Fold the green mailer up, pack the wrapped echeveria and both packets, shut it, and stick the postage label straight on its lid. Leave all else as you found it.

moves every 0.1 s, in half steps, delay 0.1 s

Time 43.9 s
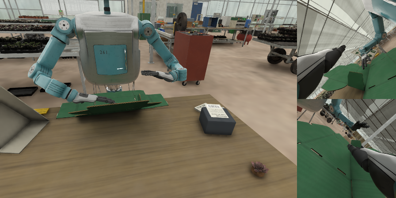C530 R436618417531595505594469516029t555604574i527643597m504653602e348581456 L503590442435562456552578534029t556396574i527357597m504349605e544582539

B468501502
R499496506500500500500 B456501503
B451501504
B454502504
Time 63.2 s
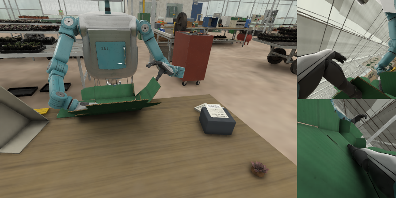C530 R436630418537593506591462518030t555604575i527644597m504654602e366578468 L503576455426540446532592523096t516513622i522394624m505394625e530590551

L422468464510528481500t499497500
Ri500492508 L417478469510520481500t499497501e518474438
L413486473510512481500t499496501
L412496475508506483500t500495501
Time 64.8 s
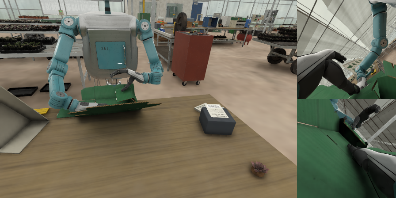C530 R436630418537593506591462518029t555604575i527643597m504654602e366578468 L460587443421550465545587520094t516503624i522394624m505394625e517593531

hold
Rm500481517
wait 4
Rm501481517
hold
hold
Lt501505499
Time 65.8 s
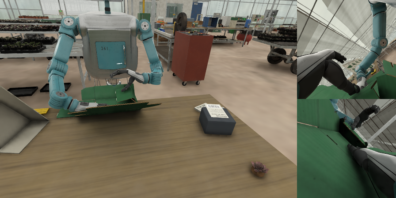C530 R436630418537593506591462518029t555604575i527643597m504654602e366578468 L460587443421550465546587520094t516503624i522394624m505394625e517593531

Ri500491510
hold
Ri500492509
hold
Ri500493508
Ri500493507
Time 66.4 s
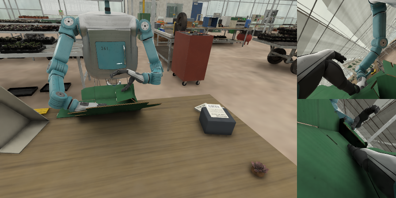C530 R436630418537593506591462518030t555604575i527644597m504654602e366578468 L460587443421550465546587520094t516503624i522394624m505394625e517593531

Ri500493508
hold
Lt502505499
hold
Ri500493507
hold
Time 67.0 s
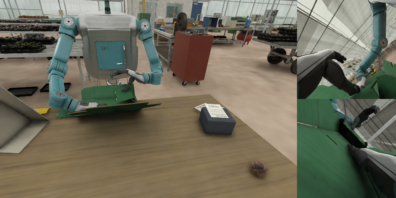C530 R436630418537593507591462518029t555604575i527643598m504653602e366578468 L460587443421550465546587520094t516503624i522394624m505394625e517593531

Ri500493506
Ri500494506
Ri500493506
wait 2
Rm500481517 L512478502502500498500t499492502i500508501m500505500
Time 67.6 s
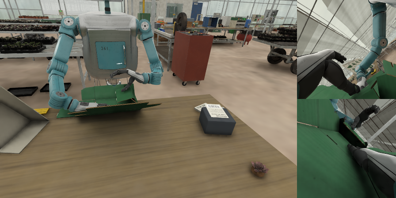C530 R436630418537593506591462518029t555604575i527643597m505654602e366578468 L460587443421550465546587520094t517503624i522394624m505394625e518593531

L526454503503500494500t499488501i500514501m500510500
L544434506503498492500t498487501i500515501m500513501e559472499
L555426509505498491500i500512500m499513500
L551432511508492487500t499494499i500512500m499512500
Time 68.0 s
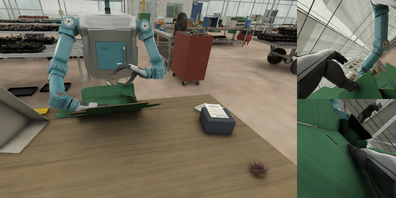C530 R436630418537593506591462518030t555604575i527643596m504654601e366578468 L465579444423553465549585522073t516492625i521407625m505403625e524589531

Rm500480518 L539446507512484481500t500494500i500512500m500512500
L526462501515478478500t500493500i500512500m500512500
L516472498515476478500t500492500i500505500m500512500
Ri499493508 L510476497515476480500t500498500i500505500m500505500
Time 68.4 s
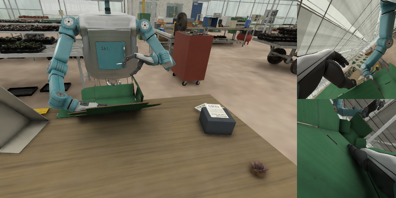C530 R436630418537593506591462518030t555604575i527643596m504654601e366578468 L474567446435566463557575534050t515485625i521422625m504418626e539580532

L506480497515478480500t500498500i500504500m500505500
L503488494517478480500t500499500i500503500m500501500
Ri500492509 L501498494520476482500t501487498i499508499m500505499
L495508491522476485500t500498500i500501500m500501500
